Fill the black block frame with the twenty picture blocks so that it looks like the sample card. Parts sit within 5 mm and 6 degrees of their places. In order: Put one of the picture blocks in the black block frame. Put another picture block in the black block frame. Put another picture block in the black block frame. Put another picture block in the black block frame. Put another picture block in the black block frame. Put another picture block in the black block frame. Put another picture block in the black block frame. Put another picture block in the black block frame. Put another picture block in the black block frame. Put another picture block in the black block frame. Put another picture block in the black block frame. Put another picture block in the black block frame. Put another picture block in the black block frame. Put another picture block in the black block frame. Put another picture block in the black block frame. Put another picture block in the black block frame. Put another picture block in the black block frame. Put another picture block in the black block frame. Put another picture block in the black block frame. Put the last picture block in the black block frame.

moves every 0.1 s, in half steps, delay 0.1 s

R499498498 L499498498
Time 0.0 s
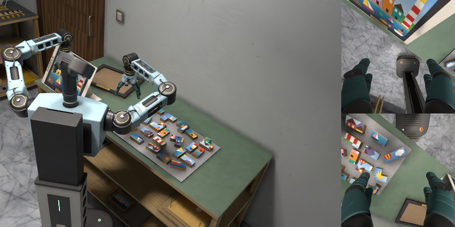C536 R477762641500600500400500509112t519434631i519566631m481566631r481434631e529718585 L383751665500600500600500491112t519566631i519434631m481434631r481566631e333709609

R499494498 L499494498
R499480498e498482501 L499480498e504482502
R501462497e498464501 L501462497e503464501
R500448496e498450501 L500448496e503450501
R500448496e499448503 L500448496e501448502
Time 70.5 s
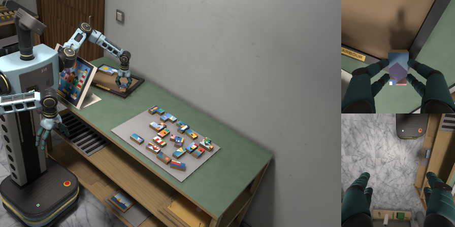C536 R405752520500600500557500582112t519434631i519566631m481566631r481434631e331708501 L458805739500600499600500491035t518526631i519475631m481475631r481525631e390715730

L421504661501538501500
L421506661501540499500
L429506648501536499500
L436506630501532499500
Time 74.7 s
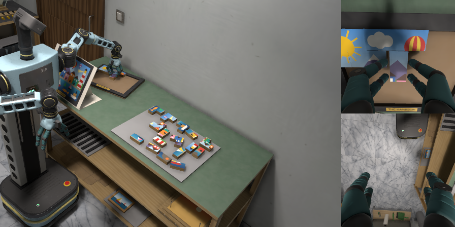C536 R405752520500600500557500582112t519434631i519566631m481566631r481434631e331708501 L441812778500600500591500459042t518529631i519471631m481471631r481529631e388725732

L511480462500510500500i500499500
L523482431500520500500t500501500r500501500
L534484399500528500500
L546486368499536499500e489468497
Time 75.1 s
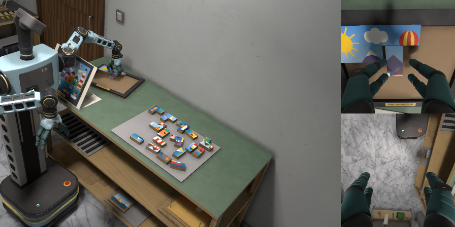C536 R405752520500600500557500582112t519434631i519566631m481566631r481434631e331708501 L443809772500600501589500454045t518530631i519469631m481470631r481530631e386721731

L553488347499542499500e497474497
L558488334497546500500e511482497
L558490329497548500500e526488498
L559492327497548500500
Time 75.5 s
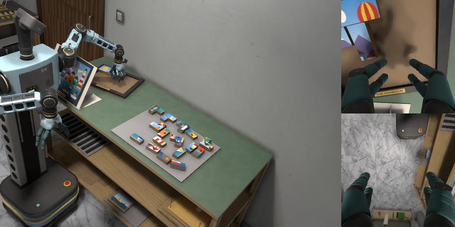C536 R405752520500600500557500582112t519434631i519566631m481566631r481434631e331708501 L453807745500600501574500433045t518530631i519470631m481470631r481530631e386717731

L559494327499548499500
L558496326499548499500
L558498326497550500500e575516492
L558498326497550500500e587524486
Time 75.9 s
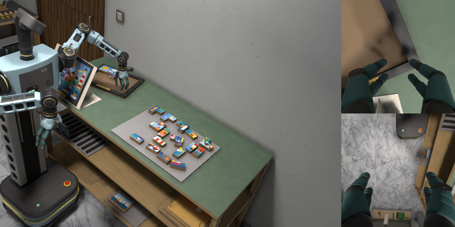C536 R405752520500600500557500582112t519434631i519566631m481566631r481434631e331708501 L462806722500600501557500418045t518530631i519470631m481470631r481530631e395717730

L559498327499548501500e595532481
L559498327500548500500e605536471
L559498327499548499500e610540462
L559498327499548499500
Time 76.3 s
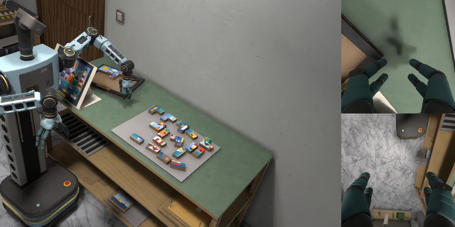C536 R405752520500600500557500582112t519434631i519566631m481566631r481434631e331708501 L472806695499600501534501406045t518530631i519470631m481470631r481530631e411722726

L559498327499548499500
L559498327499548499500
L559500327499548499500
L558500329499548499500
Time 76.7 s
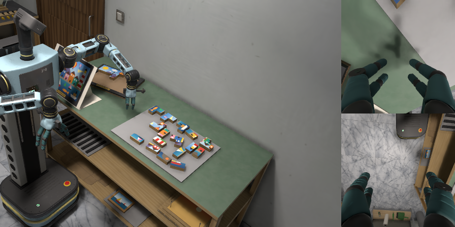C536 R405752520500600500557500582112t519434631i519566631m481566631r481434631e331708501 L482807669499600500508501400045t518530631i519470631m481470631r481530631e430729715

L558500329499548499500
L558500329499548499500e592536368
L558502329499548499500
L559502327500548497500
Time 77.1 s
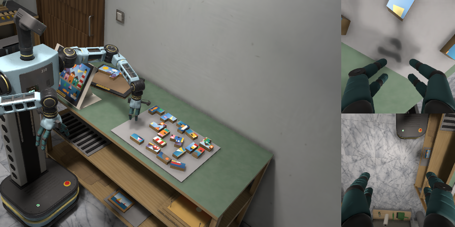C536 R405752520500600500557500582112t519434631i519566631m481566631r481434631e331708501 L493807639499600500479500402045t518530631i519470631m481470631r481530631e445736696

L559504330499548496500
L552504343499544496500
L546504362499538496500
L534504396499530496500
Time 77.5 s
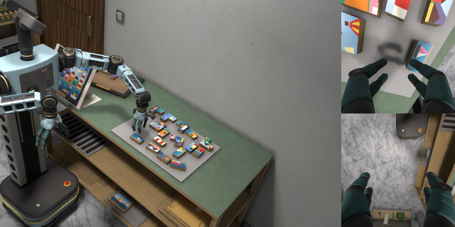C536 R405752519500600500557500582112t519434631i519566631m481566631r481434631e331708501 L501808616499600500458500409045t518530631i519470631m481470631r481530631e453739671

L524506427500520497500
L515504461500512497500
hold
hold
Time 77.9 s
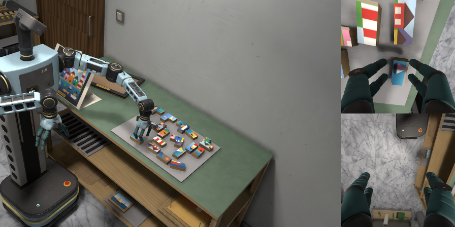C536 R405752519500600500557500582112t519434631i519566631m481566631r481434631e331708501 L505809604499600500448500415045t518530631i519470631m481470631r481530631e453740658

hold
L499498501499500499500
hold
hold
B501500500
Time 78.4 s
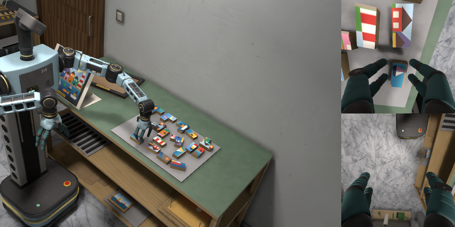C536 R405752519500600500557500582112t519434631i519566631m481566631r481434631e331708501 L506809604500600500448500415045t518530631i519470631m481470631r481530631e453740659

B508500500
B519500499
B531500498
B538500498
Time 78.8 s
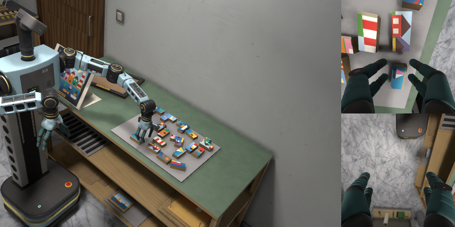C536 R409752516500600500557500582112t519434631i519566631m481566631r481434631e337708497 L511808600500600500447500415045t518530631i519470631m481470631r481530631e459741654

B537500498
B529500498
B517500499
hold
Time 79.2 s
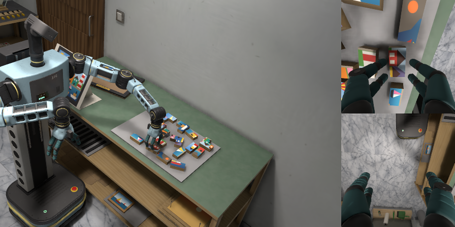C536 R421752507499600500558500582112t519434631i519566631m481566631r481434631e346708490 L522809591500600500447500415045t518530631i519470631m481470631r481530631e469740647

hold
hold
hold
hold
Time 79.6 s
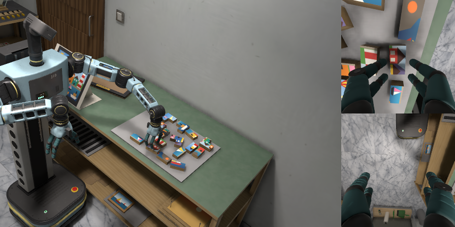C536 R419752508500600500557500582112t519434631i519566631m481566631r481434631e346708490 L521809592500600500447500415045t518530631i519470631m481470631r481530631e469740647

hold
hold
hold
hold
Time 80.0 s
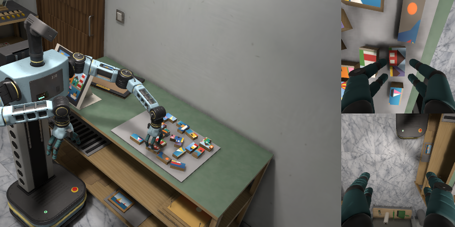C536 R420752508500600500557500582112t519434631i519566631m481566631r481434631e346708490 L521809592500600500447500415045t518530631i519470631m481470631r481530631e469740647

hold
hold
L500502500
L501504501
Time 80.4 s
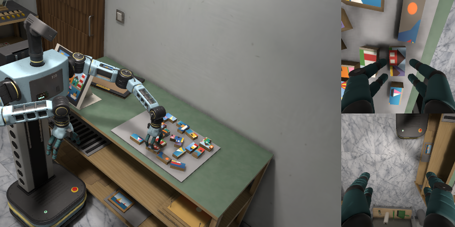C536 R420752508500600500557500582112t519434631i519566631m481566631r481434631e346708490 L521809592500600500447500415045t518530631i519470631m481470631r481530631e469740647

L503508500
L503510500
L504512499
L503512500
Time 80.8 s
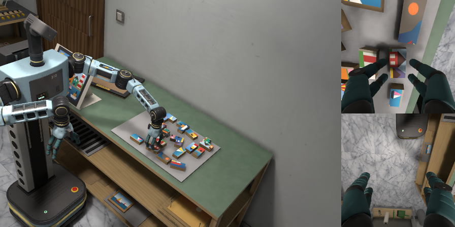C536 R420752508500600500557500582112t519434631i519566631m481566631r481434631e346708490 L522811591500600500447500415045t518530631i519470631m481470631r481530631e469741645

L501514501
L499514501
L497514503
L497514503500498500500
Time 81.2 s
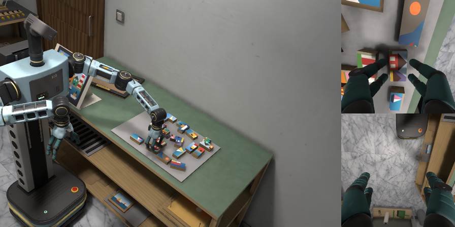C536 R420752508500600500557500582112t519434631i519566631m481566631r481434631e346708490 L523813591500600500447500415045t518530631i519470631m481470631r481530631e468742644

L499514501
L497512500
L497508500
hold
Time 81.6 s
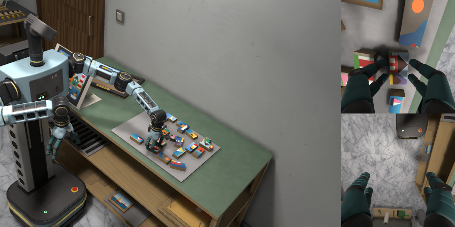C536 R420752508500600500557500582112t519434631i519566631m481566631r481434631e346708490 L523815591500600500448500415045t518530631i519470631m481470631r481530631e468743643

hold
Lt500491500i500509500m500510500r500490500
Lt500498500i500504500m500504500r500496500
Lt500498500i500502500m500502500r500498500
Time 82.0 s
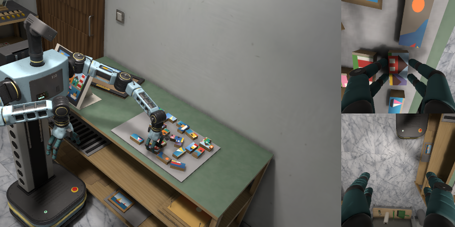C536 R420752508500600500557500582112t519434631i519566631m481566631r481434631e346708490 L523816591500600500448500415038t518527631i519473631m481473631r481527631e468743643

Lt500498499i500503499m500503499r500497499
Lt500493499i500509498m500510498r500490498
Lt500490498i500514497m500515496r500485496
Lt500490497i500516496m500517495r500484495
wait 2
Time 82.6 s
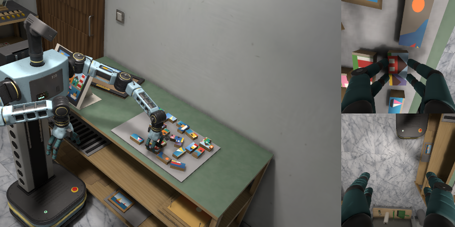C536 R420752508500600500557500582112t519434631i519566631m481566631r481434631e346708490 L523816591500600500448500415035t518525630i519474631m481474631r481525631e468743643

Lt500491498r500485496
hold
L497498503
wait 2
L497486503
L497474503
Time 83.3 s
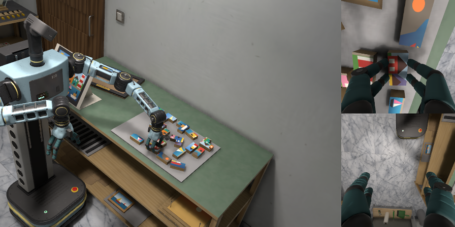C536 R420752508500600500557500582112t519434631i519566631m481566631r481434631e346708490 L523815591500600500448500415035t518525630i519474631m481474631r481525631e468743643

L497456503
L496446504
L488450517500494500500
L480464534500484500500
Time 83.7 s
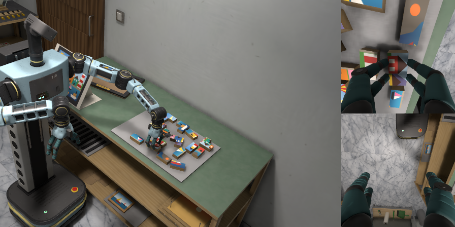C536 R420752508500600500557500582112t519434631i519566631m481566631r481434631e346708490 L522808593500600500449500414035t518525630i519474631m481474631r481525631e469740646

L465478564500470500500
L452486594500456500500
L437490622499444501500
L428492642499434501500
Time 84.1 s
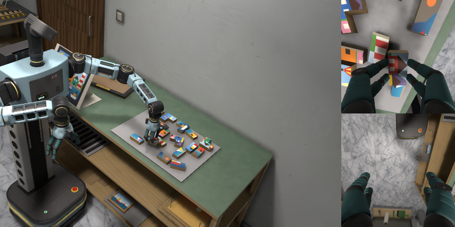C536 R420752508500600500557500582112t519434631i519566631m481566631r481434631e346708490 L516806604501600500466500406035t518525630i519474631m481475631r481525631e468738664

L421492651500428503500
L418494657500426503500
L418494657500424503500
L418496657501424504500
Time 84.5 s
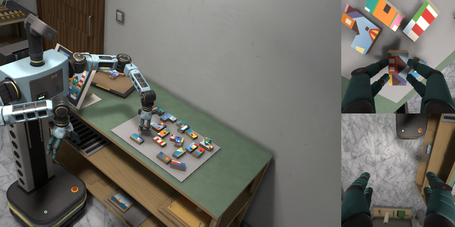C536 R420752508500600500557500582112t519434631i519566631m481566631r481434631e346708490 L505805627502600499504499400035t518525630i519474631m481475631r481525631e459735689

L418496657501424504500
L418498657501424504500
L418498657500424503500
L417498658500424503500e377450583
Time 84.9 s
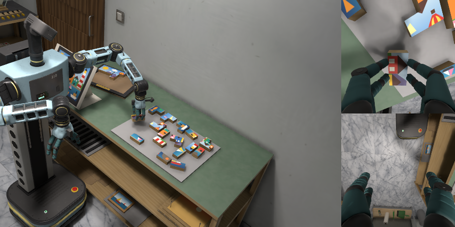C536 R420752508500600500557500582112t519434631i519566631m481566631r481434631e346708490 L492804652501600500543499410035t518525630i519474631m481475631r481525631e443727707

L415498657500424503500
L417500656500424503500
L417500656500424503500
L418500657500424503500
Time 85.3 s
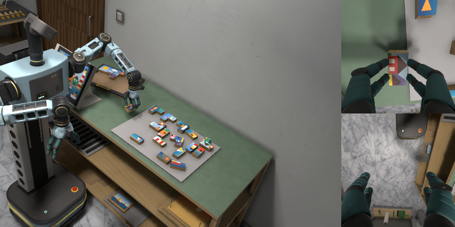C536 R420752508500600500557500582112t519434631i519566631m481566631r481434631e346708490 L480805676501600499575499434035t518525630i519474631m481475631r481525631e422719717

L418498657501424501500e374458516
L418498657501426501500e377468508
L420498656501426501500e387478501
L418500654501426501500
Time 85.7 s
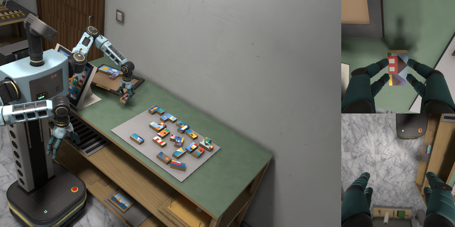C536 R420752508500600500557500582112t519434631i519566631m481566631r481434631e346708490 L467805701501600499595499470035t518525630i519474631m481475631r481525631e402714719

L418500654501426501500
L418502654501426501500
L418502654500426500500e462460484
L418502654500424500500e496442482
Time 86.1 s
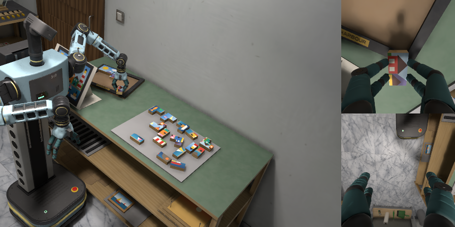C536 R420752508500600500557500582112t519434631i519566631m481566631r481434631e346708490 L455805724500600499600500510035t518525630i519474631m481475631r481525631e390710717

L420500656501424501500e523438483
L421498657503424500500e538452488
L421498660503426500500e534482498
L421500660503426500500e521514507
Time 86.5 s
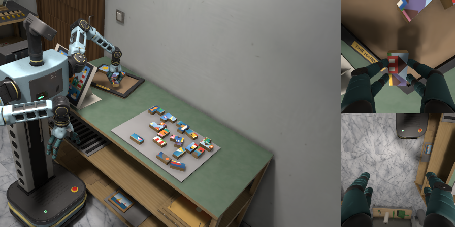C536 R420752508500600500557500582112t519434631i519566631m481566631r481434631e346708490 L443806749500600498587501549035t518525630i519474631m481475631r481525631e394703715

L420500659503426500500e512542516
L421502654503428500500e510566521
L427502640503432500500
L437502622501442501500
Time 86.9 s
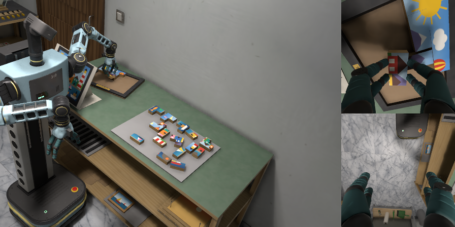C536 R420752508500600500557500582112t519434631i519566631m481566631r481434631e346708490 L430806773501600499562501579035t518525630i519474631m481475631r481525631e395711718

L450504593503454503500
L466504563503468503500
L481502535
hold
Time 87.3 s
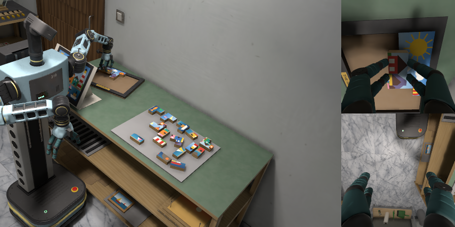C536 R420752508500600500557500582112t519434631i519566631m481566631r481434631e346708490 L424807786500600499544501590035t518525630i519474631m481475631r481525631e399721720

L496500504
hold
hold
hold
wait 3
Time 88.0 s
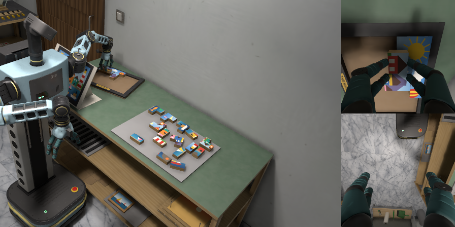C536 R420752508500600500557500582112t519434631i519566631m481566631r481434631e346708490 L424807786500600500543500590035t518525630i519474631m481475631r481525631e400722720

L500500497
hold
hold
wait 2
B497497501
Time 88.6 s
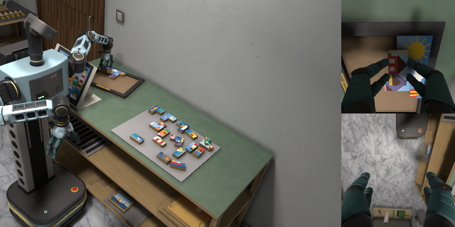C536 R420752508500600500557500582112t519434631i519566631m481566631r481434631e346708490 L424807786500600500543500590035t518525630i519474631m481475631r481525631e400722720

L496498499 B491491502
B486485503
L490494498500498497500 B486485503
hold
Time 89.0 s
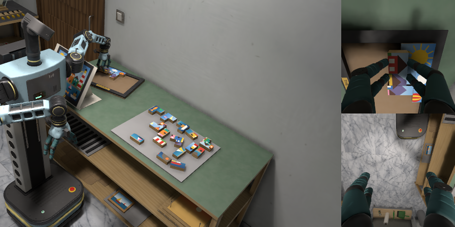C536 R414752507500600500557500582112t519434631i519566631m481566631r481434631e340708489 L415807785500600500542500591035t518525630i519474631m481475631r481525631e392722719

hold
hold
hold
hold
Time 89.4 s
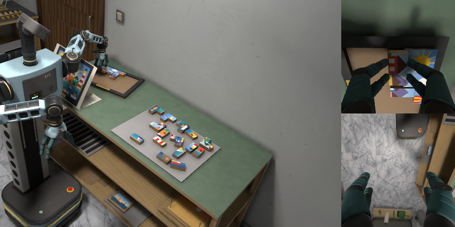C536 R415752507499600500557500582112t519434631i519566631m481566631r481434631e340708489 L416807785500600500542500591035t518525630i519474631m481475631r481525631e391722719

hold
hold
hold
hold
